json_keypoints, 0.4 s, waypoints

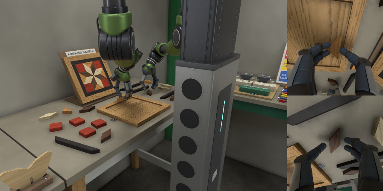R 375 -345 42, 0 0 -100, -32 -95 0, 45, tips 0 -32 145, 12 31 146, -12 31 146. L 359 -92 59, 0 1 -100, 100 0 0, 22, tips 0 20 145, 12 -20 147, -12 -20 147. Base. Camera -352 642 426, 58 -74 -34, -79 -61 -1
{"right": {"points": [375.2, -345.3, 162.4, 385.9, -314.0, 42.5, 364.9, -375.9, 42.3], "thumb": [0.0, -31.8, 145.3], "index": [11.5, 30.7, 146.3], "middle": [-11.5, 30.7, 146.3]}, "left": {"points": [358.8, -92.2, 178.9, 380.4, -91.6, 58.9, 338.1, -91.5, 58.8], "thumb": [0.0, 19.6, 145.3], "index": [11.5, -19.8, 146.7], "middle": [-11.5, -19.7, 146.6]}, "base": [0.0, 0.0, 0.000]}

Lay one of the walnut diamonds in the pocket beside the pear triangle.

{"right": {"points": [375.1, -345.1, 162.4, 385.8, -313.9, 42.5, 364.8, -375.8, 42.3], "thumb": [0.0, -31.9, 145.3], "index": [11.5, 30.2, 146.2], "middle": [-11.5, 30.2, 146.2]}, "left": {"points": [359.1, -91.9, 175.9, 372.3, -91.6, 55.8, 344.9, -91.4, 55.9], "thumb": [0.0, 15.4, 144.0], "index": [11.5, -16.4, 145.8], "middle": [-11.5, -16.1, 145.5]}, "base": [-0.2, -0.1, 0.000]}
